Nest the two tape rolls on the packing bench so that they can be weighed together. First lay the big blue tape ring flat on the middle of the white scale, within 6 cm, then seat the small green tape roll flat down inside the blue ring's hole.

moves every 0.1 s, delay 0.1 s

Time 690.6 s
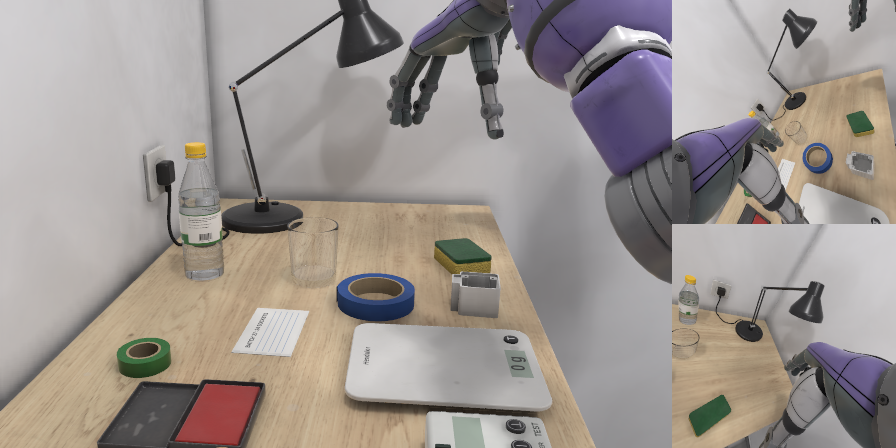C519 R570520502500600500437500578096t515488623i521606624m504606625r487607622e646489525 L532530422500600500563500422096t515512623i521394624m504394625r487393622e562532350

hold
Lm500502500
Li498500500m500519499r500511501
Li496500500m500544485r500542494
Li495500500m502556462r502564467
Li496500500m502543456r503553448
Lm502520467r503526454
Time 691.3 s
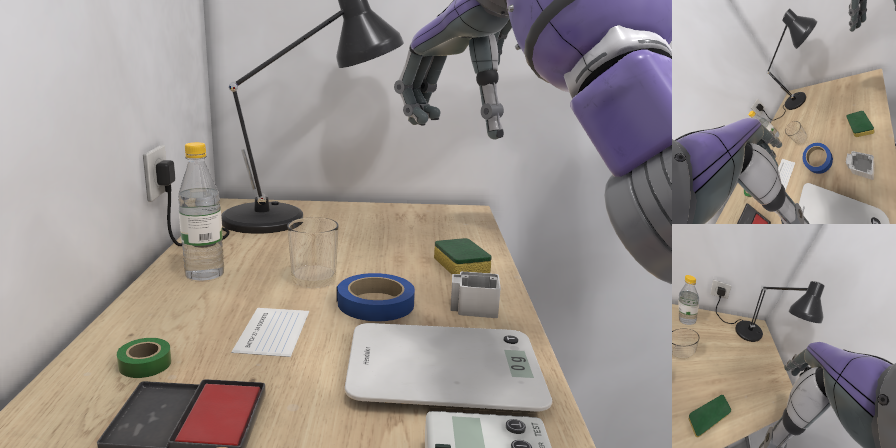C519 R570520502500600500437500578096t515488623i521606624m504606625r487607622e646489525 L532530422500600500563500422074t515512623i516395624m505452592r489456593e562532350

Lr501504475
Lm500502493r500500492
Li500503501m500500495r500500496
L498507504500501500500t500494501i500511501
L495518509500504500500t500489501i500516501
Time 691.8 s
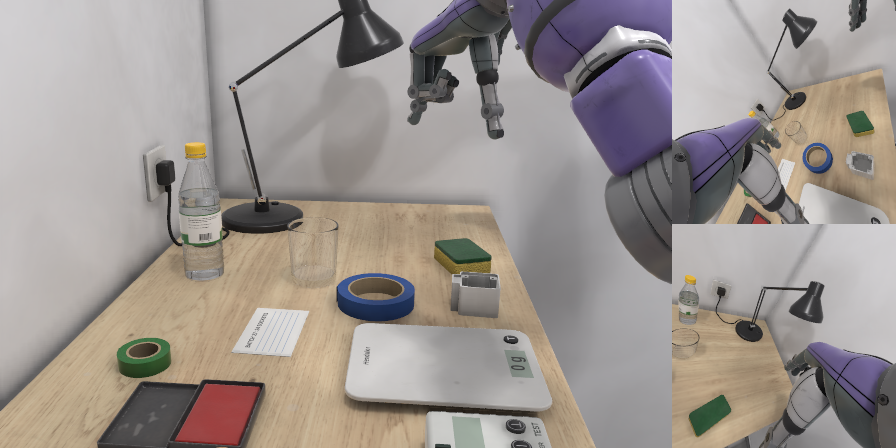C519 R570520502500600500437500578096t515488623i521606624m504606625r487607622e646489525 L531531422500600500563500422069t515511623i515399625m506457574r490460567e562532350

L492531515501506501500t500488501i500514500
L489541520502508501500t500487500i500512500
L488546523501509501500t500487500i500513500
L487547524501510501500t500487500i500513500
L487548524502510501500t500487500i500512500
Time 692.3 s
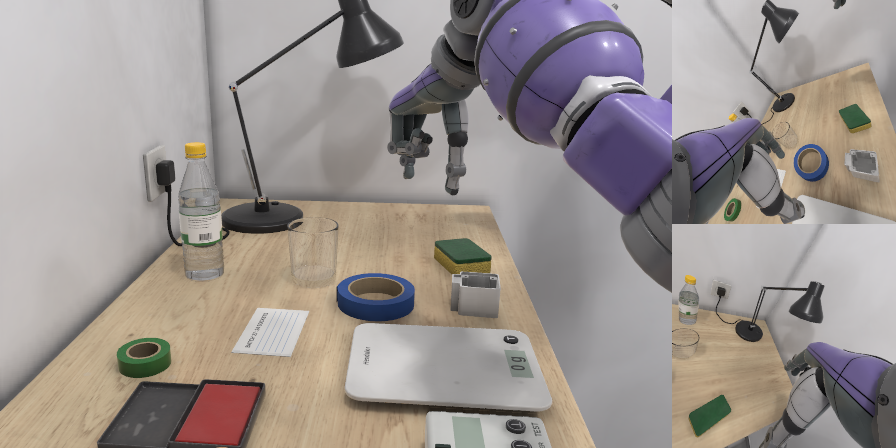C519 R570520502500600500437500578096t515488623i521606624m504606625r487607622e646489525 L525552433499600501550502413037t515491624i515421625m506456574r490460566e564535349

L487549524502509501500t500489500i500505500e495494503
L488548522502509501500t500490500i500504500
L489547521502509501500t500498500i500505500
L491542517502508501500t501484497i502521495m500500498r500499498
L494532511501506501500t500498500i499501500m500500501r500499500
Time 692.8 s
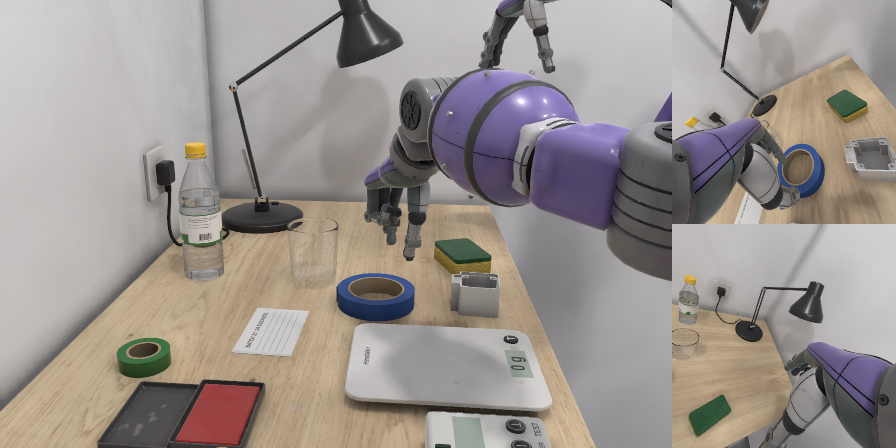C519 R570520502500600500437500578096t515488623i521606624m504606625r487607622e646489525 L520576444499600504536504407022t515480624i516430625m506457574r490460566e560532351

L497519505t500490498i500507498m501500500r500500499
Lt499505501i498490502m500500501r500500501
L500502500
L500500500
L500500500500501500500i500497501
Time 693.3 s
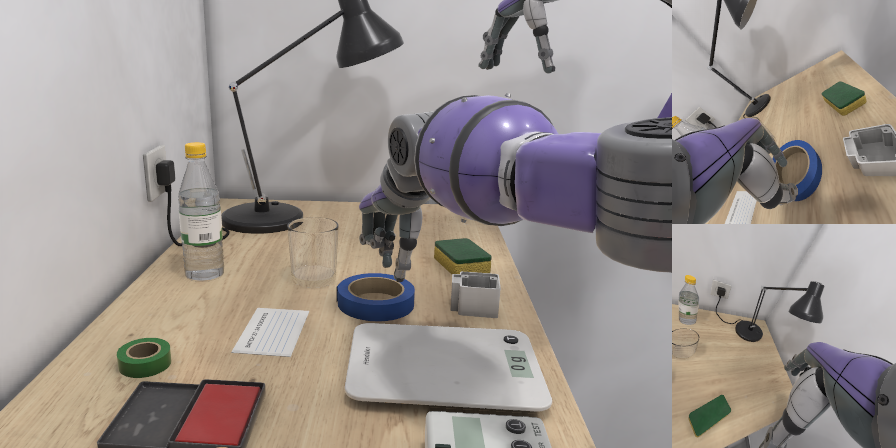C519 R570520502500600500437500578096t515488623i521606624m504606625r487607622e646489525 L519583446498600505533505406018t515476624i515431625m506457574r490460566e558532354

L499507500
L499518499
L499524498
L499526498t501499500i500501500
L499522500t501495500i500506500
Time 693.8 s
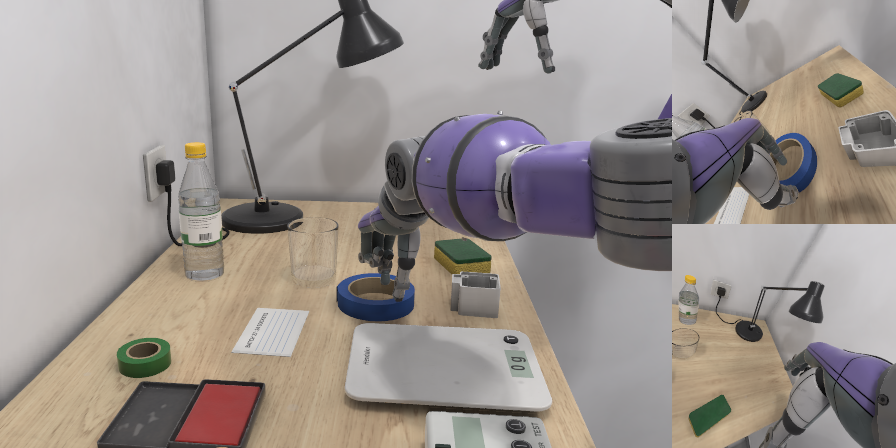C519 R570520502500600500437500578096t515488623i521606624m504606625r487607622e646489525 L518592445499600505532505405019t515477624i515430626m506457574r490460566e557532354

L500517500
L500511500i500506500
L500505500t500497501i500506500
L500502500t499497500i500506500
L500501500t499496500i500506500
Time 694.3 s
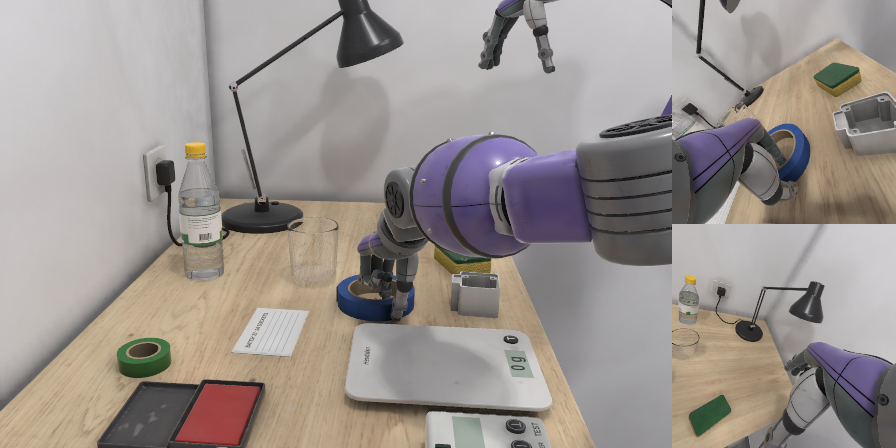C519 R570520502500600500437500578096t515488623i521606624m504606625r487607622e646489525 L518597445498600505532505405010t516472625i515437626m506457574r490460566e556531355

Lt500495500i501507500
Lt500495500
Lt501498499i501505498
Lt501493497i502509496m500500499r500500498
Lt501488496i502513495m500500497r500500497
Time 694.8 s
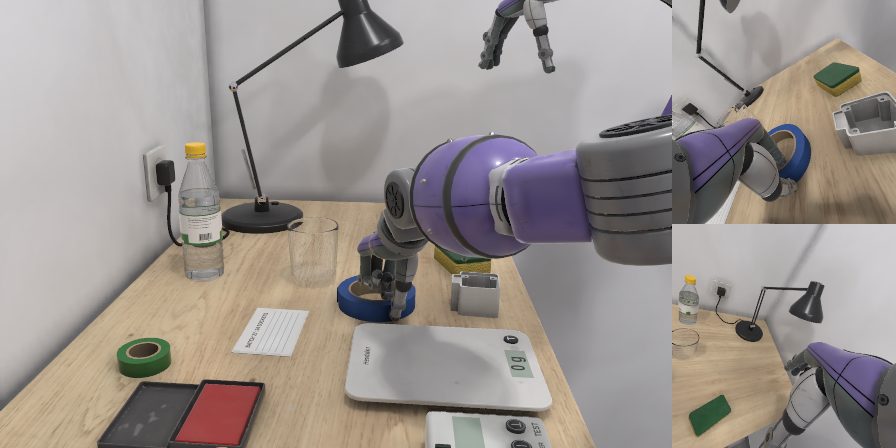C519 R570520502500600500437500578096t515488623i521606624m504606625r487607622e646489525 L518597445498600505532505405005t515470624i516442626m506457574r490460566e556531355

L500493500t501486496
L500481500500499500500m500500497r500500497
L502468495501498501500i502513495m500500497r500500497e510501490
L505459487501496501500t501489497m500500497
L510461475501495500500m500500497r500500497
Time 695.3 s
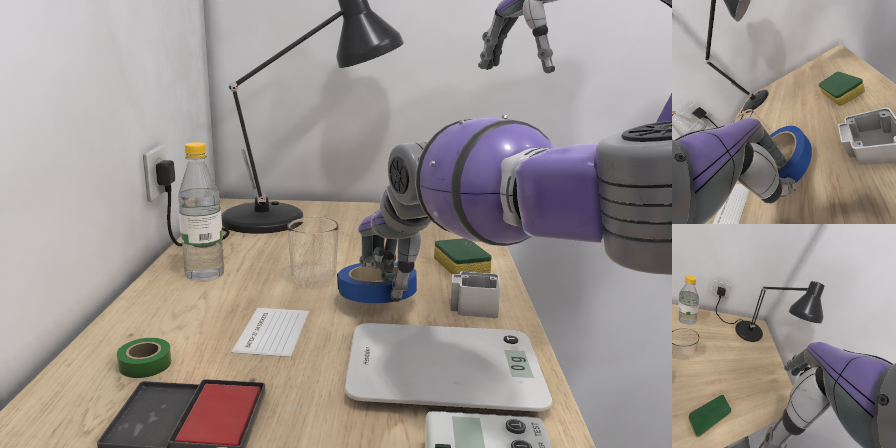C519 R570520502500600500437500578096t515488623i521606624m504606625r487607622e646489525 L519587444497600505534506406004t515468624i516442626m506456570r490459561e558532353

L514471464502495500500
L517481456502495501500m500500497r500499497
L518491454501495501500e549514475
L519498452501495500500e553512478
L519503451501496500500m500500497r500499498e556513482
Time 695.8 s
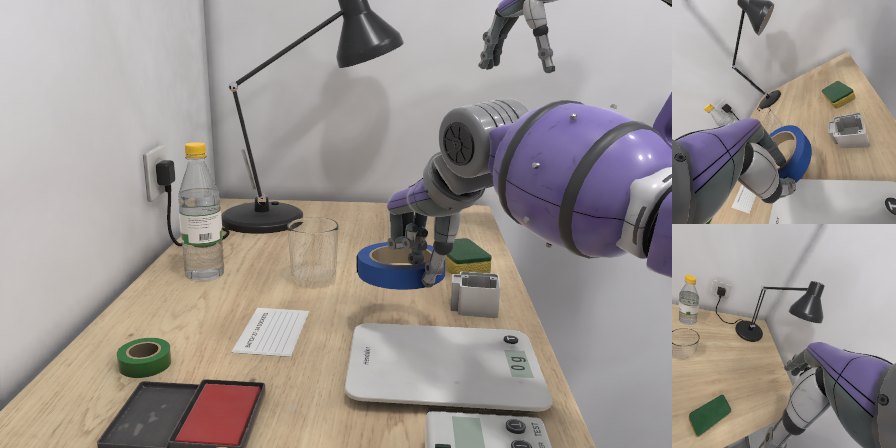C519 R570520502500600500437500578096t515488623i521606624m504606625r487607622e646488525 L528576420495600508544509411004t515468624i516442626m506456566r490458558e585541337

L518509454501496500500e555513487
L517517458501495500500e553512492
L513521468501496500500m500499499r499499499
L507521483501497500500
L502515494
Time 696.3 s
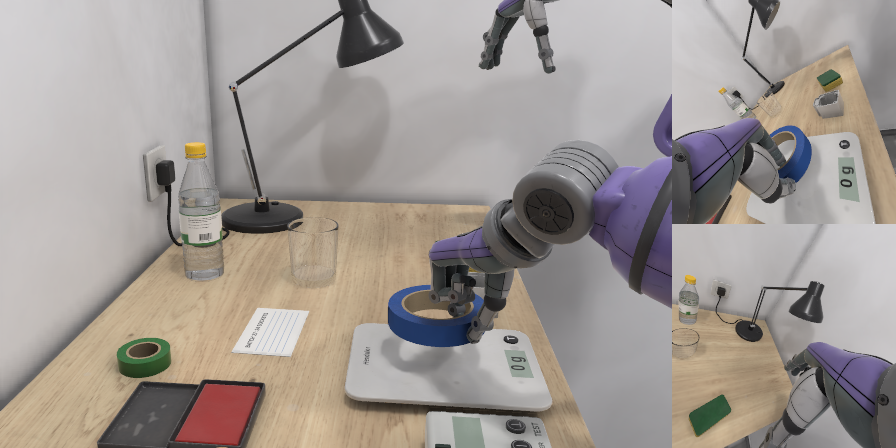C519 R570520502500600500437500578096t515488623i521606624m504606625r487607622e646489525 L535583402494599510550512414004t515468624i516442626m506456563r490457556e607547334

L500507498
hold
hold
L500501500
L500508500500500501500
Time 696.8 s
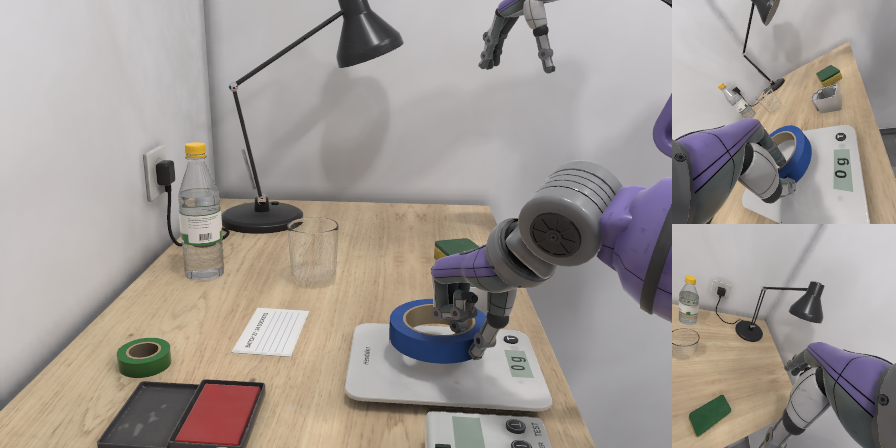C519 R570520502500600500437500578096t515488623i521606624m504606625r487607622e646489525 L535586401494599510551512415005t515468624i516442626m506455563r489457555e610548334

L500515500501500502500
L500515500
L500512500500500501500t501491498i501510497
L500507500t500497499i500503499
L500503500t500501500i500499500
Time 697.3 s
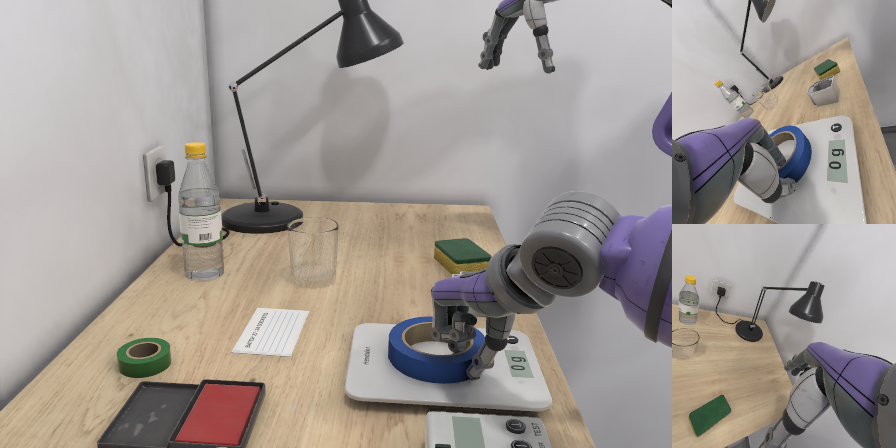C519 R570520502500600500437500578096t515488623i521606624m504606625r487607622e646489525 L535593401492599511550513415005t515468624i516442626m506455563r489457555e611551335

Li500499500
L500501500t500502500i500499500
L500501500t500503500i500498500
Lt500506500i499493499m500500502r500501502
Lt500506500i499492499m500499504r500501505
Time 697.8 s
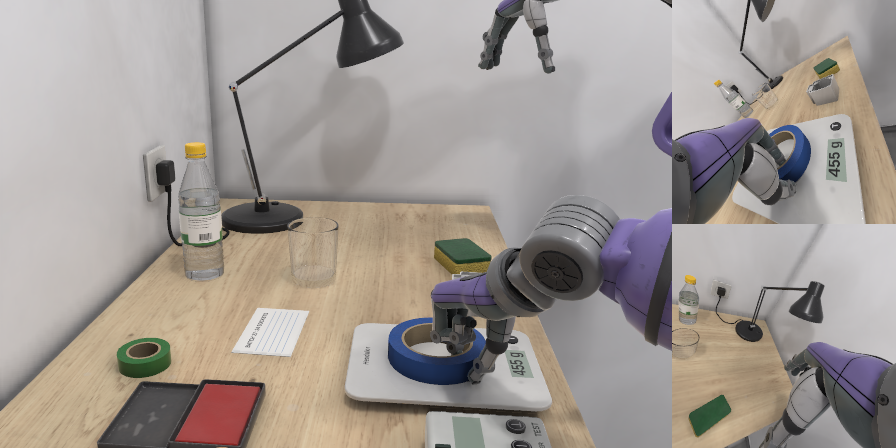C519 R570520502500600500437500578096t515488623i521606624m504606625r487607622e646489525 L535593401492599510550513415009t515471624i516439626m506455563r489457555e611551335

Lt500504500m500500505r500501506
L500498500t501501500i500499500m500503505r501501505
L500488500500499500500m500502506r501501505
L497477501500497500500t500498500r501501504
L484471503501492501500t500498500m500499504r500501503
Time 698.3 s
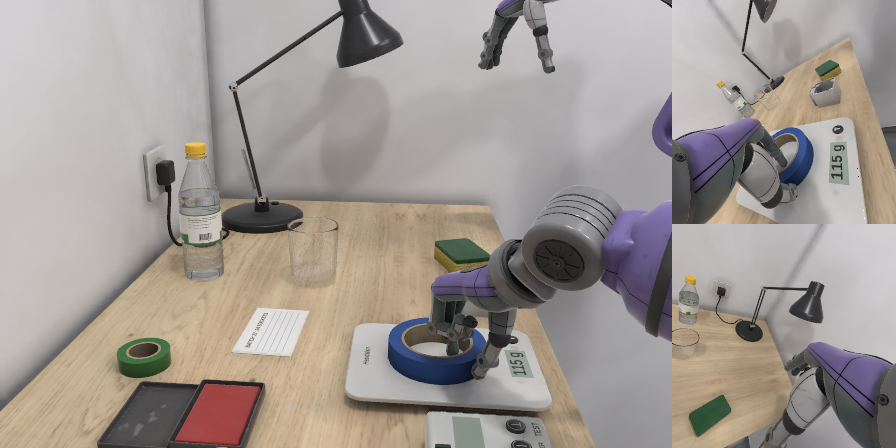C519 R570520502500600500437500578096t515488623i521606624m504606625r487607622e646489525 L535588401492599510552513416015t515475624i515433625m506457571r490459564e611549334

L470471506501487502500m500500502r500501502
L458478508502485502500m500500502
L453488509502485502500
L451495509501485503500
L450498509501485503500e461493509
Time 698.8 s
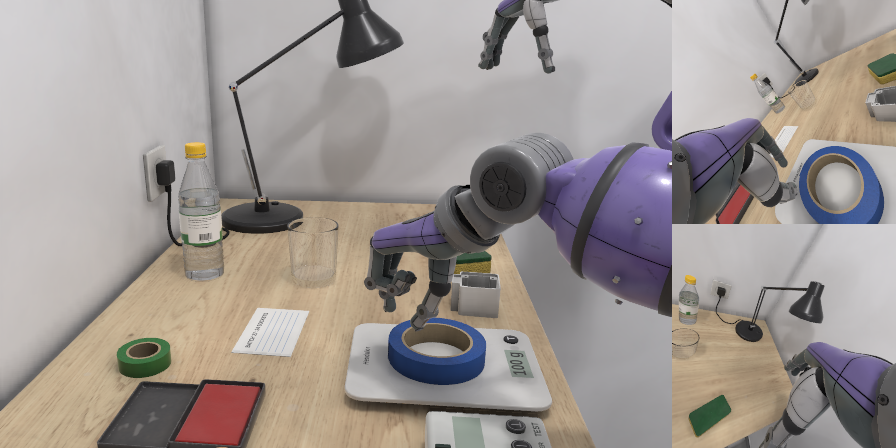C519 R570520502500600500437500578096t515488623i521606624m504606625r487607622e646489525 L515578404487599510570517431013t515473624i515433625m507457574r490460566e597547335

L449500510501484503500
L449501510501484503500
L449500510501484503500
L448500510501484503500
L449501510501485503500
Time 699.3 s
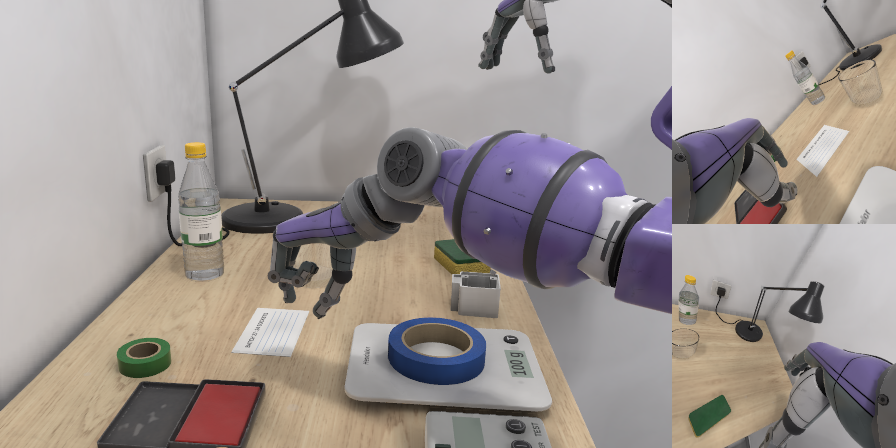C519 R570520502500600500437500578096t515488623i521606624m504606625r487607622e646489525 L485578410480598507588521457013t515473624i515434625m507457574r490460566e571542345

L450501509501485503500
L450501509501484503500
L449501509501484503500
L448502509501484503500
L450504509501485502500
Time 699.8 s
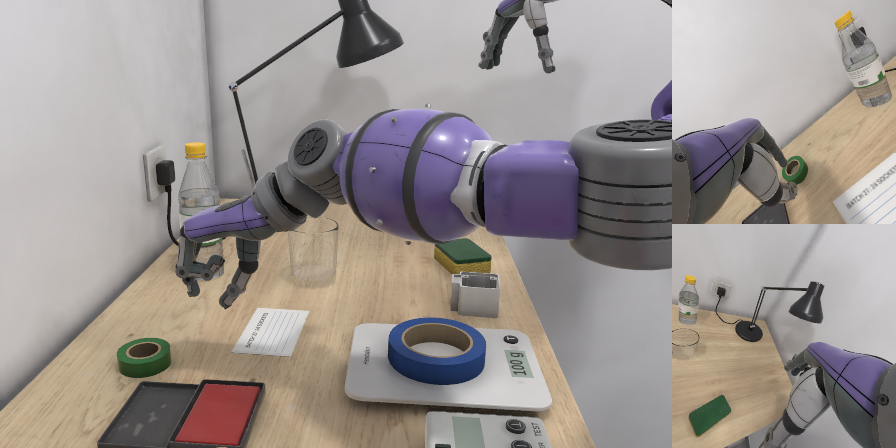C519 R570520502500600500437500578096t515488623i521606624m504606625r487607622e646489525 L460578415475597504595525481013t515473624i515434625m507457574r490460566e554533357

Re500500500 L450507509500485502500e466468556
L455510508500486503500
L468515506501489503500
L482516503500492502500
L493511500500495501500
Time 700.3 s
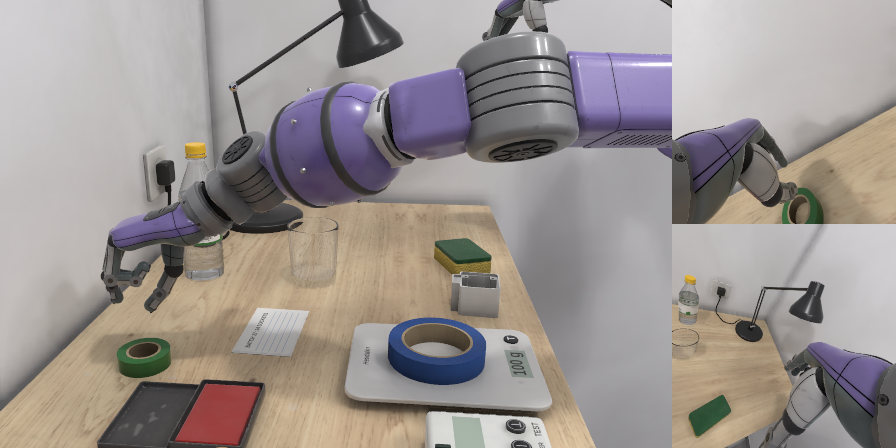C519 R570520502500600500437500578096t515488623i521606624m504606625r487607622e646489525 L437584419471596498596529506013t515473624i515434625m507457574r490460566e538520388

L498504499
hold
hold
hold
L500500500
L499505496
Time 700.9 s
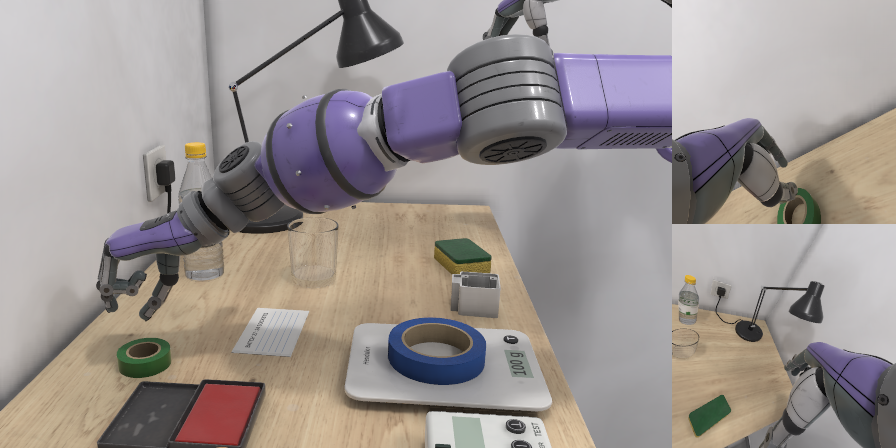C519 R570520502500600500437500578096t515488623i521606624m504606625r487607622e646489525 L437585419471596498595529507013t515473624i515434625m507457574r490460566e537521389

L498513490
L497520487
L498522490
L499521495t500496500i500504500
L500516498
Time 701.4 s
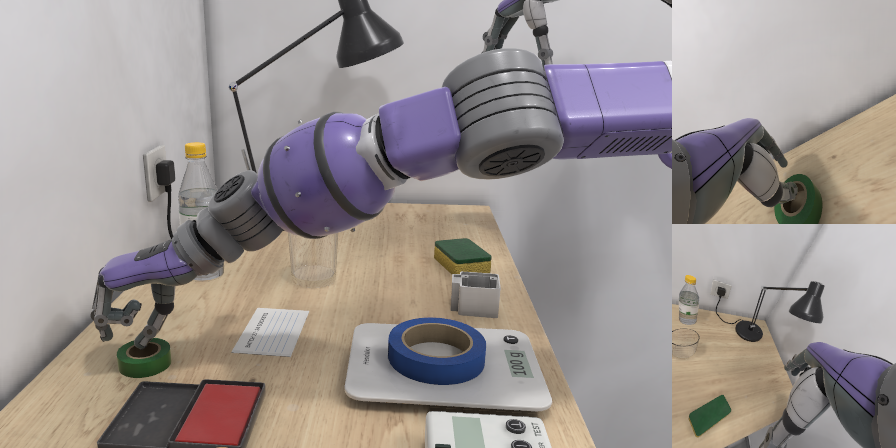C519 R570520502500600500437500578096t515488623i521606624m504606625r487607622e646489525 L436595415471596498595529508012t515473624i515434625m507457574r490460566e537525391

L500511500i500504500
Lt500497500i501505500e499499506
L500502500t500497500
Li501505500
Lt500497500i500505500
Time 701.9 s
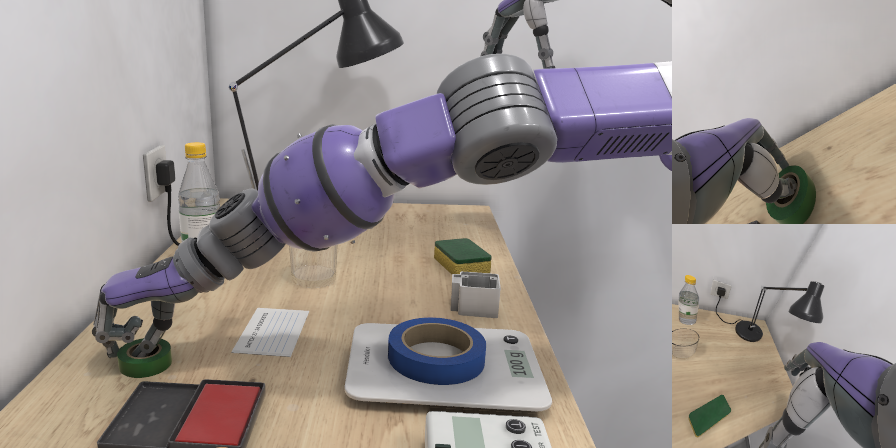C519 R570520502500600500437500578096t515488623i521606624m504606625r487607622e646489525 L436597415471596498595530507004t515467624i516440626m506457574r490460566e536526393

Lt499499501i499500500
Lt500497499i500504498
L500494500500501500500t500492497i501509496m500500497r500500497
L500482500t501489496i502513495
L506470499499504499500i502511496m500500497r500500497
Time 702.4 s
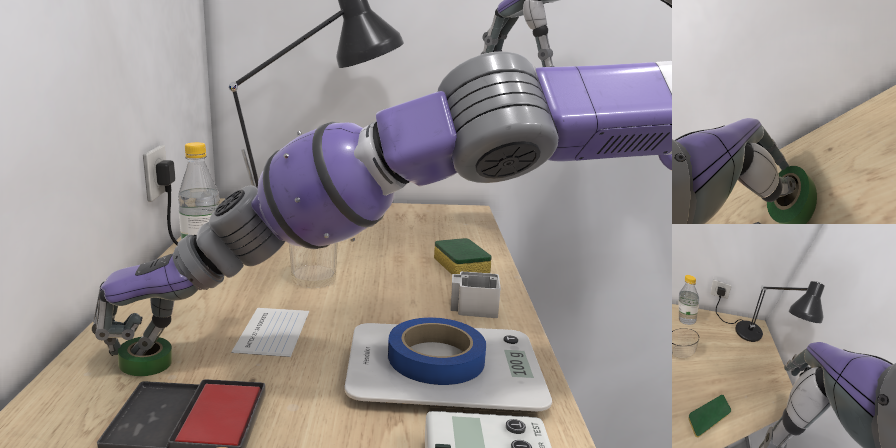C519 R570520502500600500437500578096t515488623i521606624m504606625r487607622e646489525 L436596415471596498595529507002t515467624i516443625m507457573r490460565e536525393

L518462499499509498500t501488496m500500497r500500497
L532464498500512498500m500500497r500500497
L543476499500513498500m500500497
L550486501499514498500t501489497m500500497r500500497
L553494501499514498500e534543454
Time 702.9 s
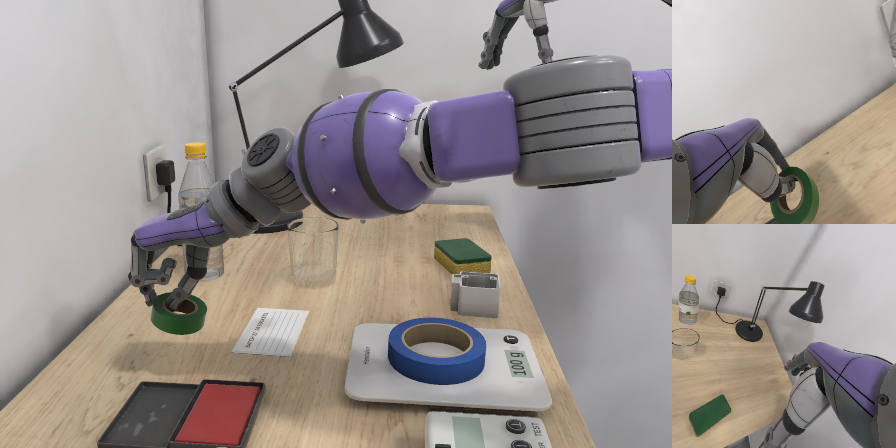C519 R570520502500600500437500578096t515488623i521606624m504606625r487607622e646489525 L454579414474596502595527486001t515466624i516443625m507457568r490460560e549527364

L552498500500514498500m500500497r500499497e534541465
L553499498499513497500
L553499499499513497500m500500497
L553500499499513497500m500499498r500499499
L553500499499513497500
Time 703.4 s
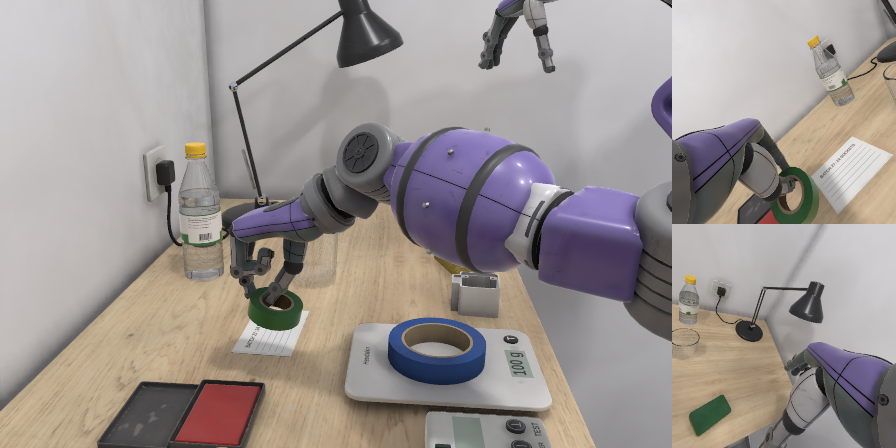C519 R570520502500600500437500578096t515488623i521606624m504606625r487607622e646489525 L479578414477597507591524465001t515466624i516443624m507456565r490459557e564543350

L554501498499514497500
L553501498500513497500i501509497m500499499r500499499e536510483
L553501499500513497500e536505484
L552502499499513497500
L551504499499513497500
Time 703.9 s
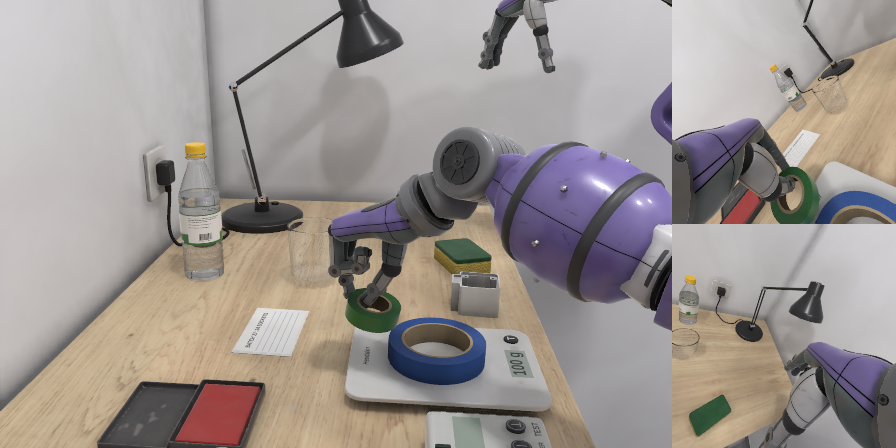C519 R570520502500600500437500578096t515488623i521606624m504606625r487607622e646489525 L508578414483598511580520444002t515466624i516443625m507455563r490458556e583551341

L543506499499511498500
L531508499499508498500
L517507500500505498500
L507504500
hold
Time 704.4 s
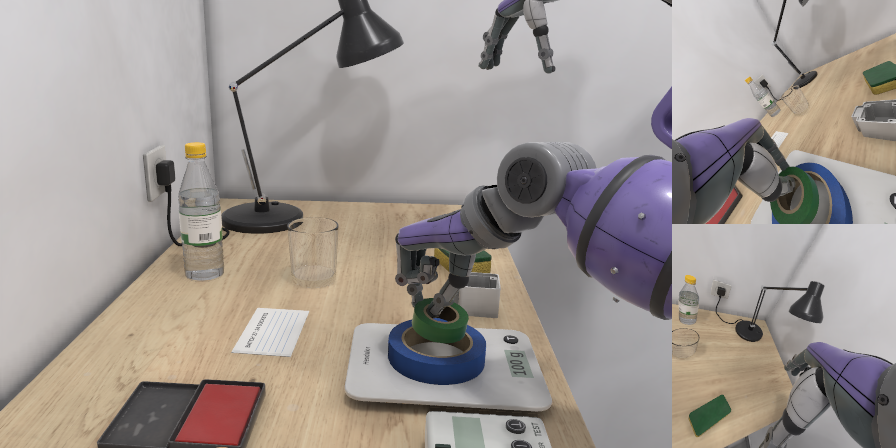C519 R570520502500600500437500578096t515488623i521606624m504606625r487607622e646489525 L526581414487598512571518432002t515465624i516443625m507455563r490457556e598553337

hold
L499503501496500498500
L498506503492500496500
L498508503491500496500
L499509502493500497500
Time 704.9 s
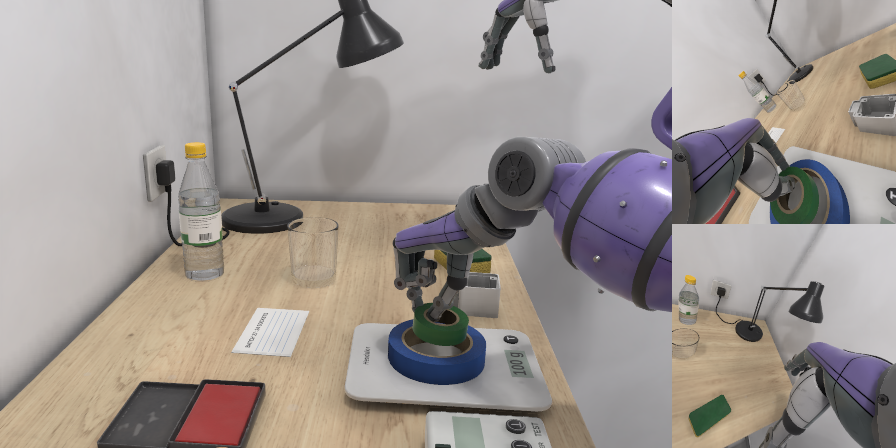C519 R570520502500600500437500578096t515488623i521606624m504606625r487607622e646489525 L525584414491600503572508431002t515465624i516443625m507455563r490457556e592550338

L501512500
L502514499
L502513499
L501511499
L501509499
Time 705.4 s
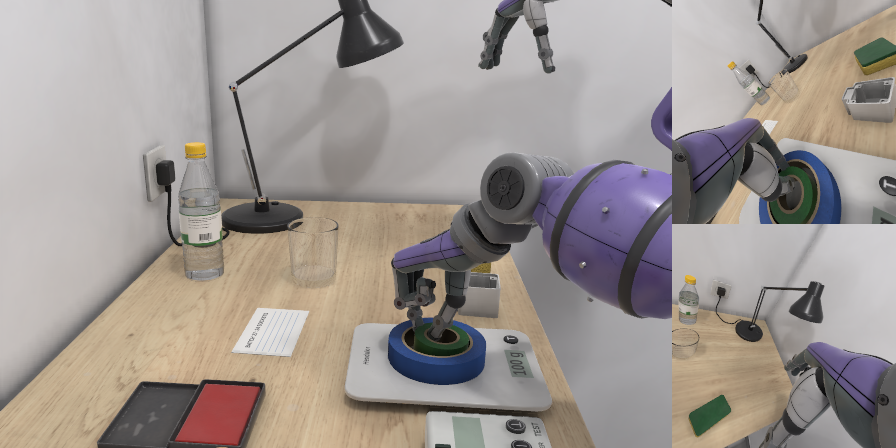C519 R570520502500600500437500578096t515488623i521606624m504606625r487607622e646489525 L526590414493600500572505431002t515465624i516443625m507455563r490457556e591551338

L500506499t501492498i501507498
L500503499t500497499i500503499
L501501499t500501500i500499500
L502501499t500502500i500499500
L502501498t500502500i500498500
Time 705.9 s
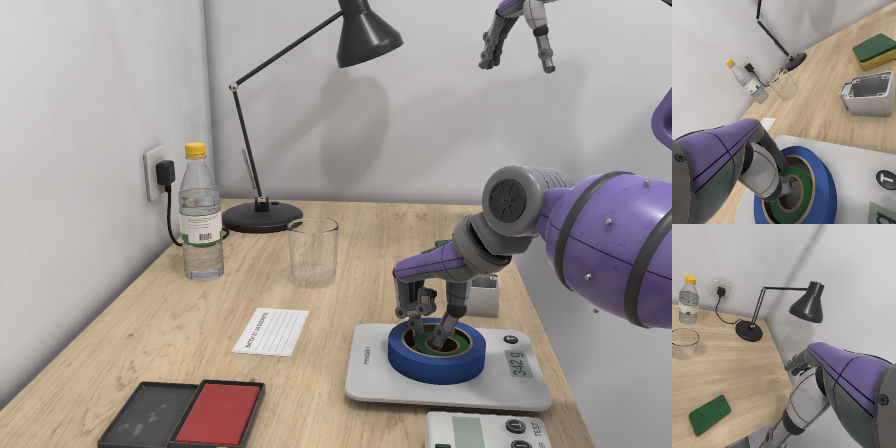C519 R570520502500600500437500578096t515488623i521606624m504606625r487607622e646489525 L526592413492600500572506431003t515466624i516442625m507455563r490457556e593551338

Lt500502500
Lt500501500
hold
Li500500499
hold
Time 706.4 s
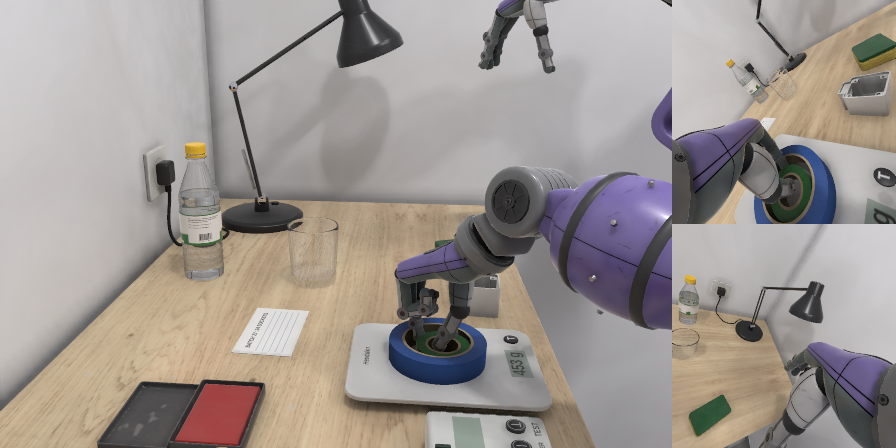C519 R570520502500600500437500578096t515488623i521606624m504606625r487607622e646489525 L527592413492600500572506431006t515468624i516440625m507455563r490457556e594551338

L500498500
L500493500
L500483500
L500471500
L498458499i499499500m500502503r500502504
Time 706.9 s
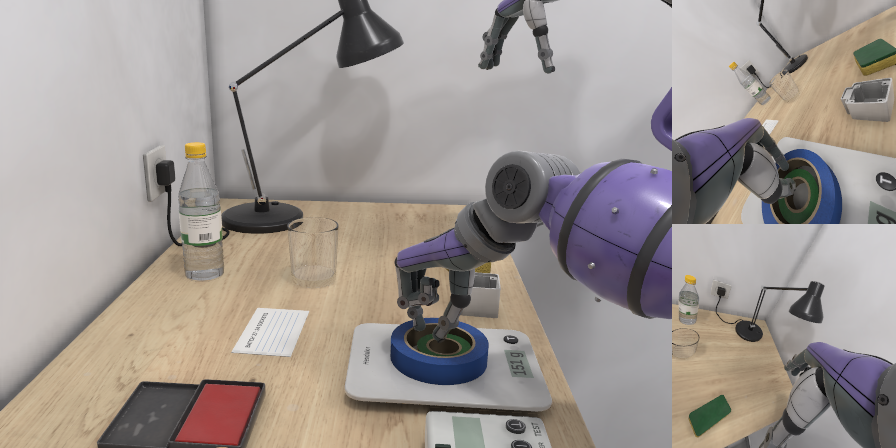C519 R570520502500600500437500578096t515488623i521606624m504606625r487607622e646489525 L527587413493600500572506431006t515468624i516440624m507455563r490457556e593551337

L495450497t500504501i499495501m500501503r500501505
L488452490t500510501i499489501m500501507r500501505
L481460484t500515501i499484501m500500504r500501506e485489502
L480473483t500518500i500482500r500501505e489490501
L483486486t500516500i500485500m499501504r500501504
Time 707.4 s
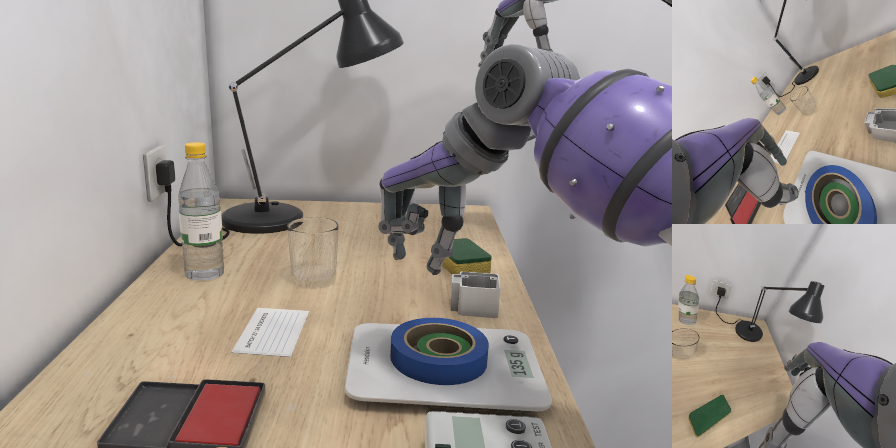C519 R570520502500600500437500578096t515488623i521606624m504606625r487607622e646489525 L520562407493600501572506431027t515482625i515424626m507456569r490460564e585545338

L489494492m499500505r500500502
L496499498500500501500
hold
L501500500
hold
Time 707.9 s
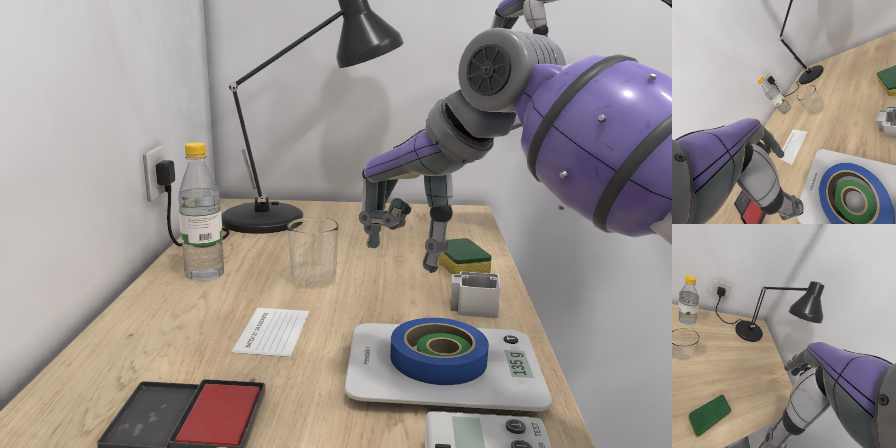C519 R570520502500600500437500578096t515488623i521606624m504606625r487607622e646489525 L517561405492600501572506431042t515492625i515415625m506456574r490460566e584544339

hold
hold
hold
hold
hold
